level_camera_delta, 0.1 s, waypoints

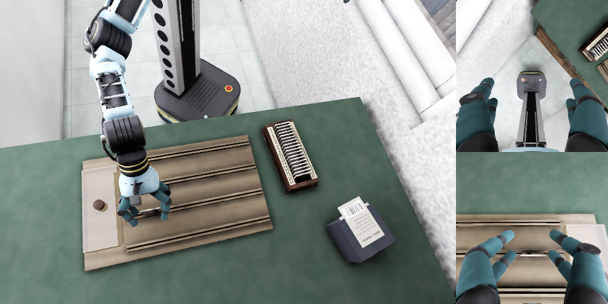R -130 666 115, 13 82 -56, -97 0 -22, 54, tips 19 -35 131, 19 35 131, -19 35 131, -19 -35 131. L 362 424 679, 0 100 0, -54 0 -84, 112, tips 19 66 131, 19 -66 131, -19 -66 131, -19 66 131. Base. Camera 759, 9 92 39, 100 -10 0

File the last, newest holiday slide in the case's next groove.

R498507500500500500499t500500500i500500500m500500500r500500500 L500500500500500500500 B500500500
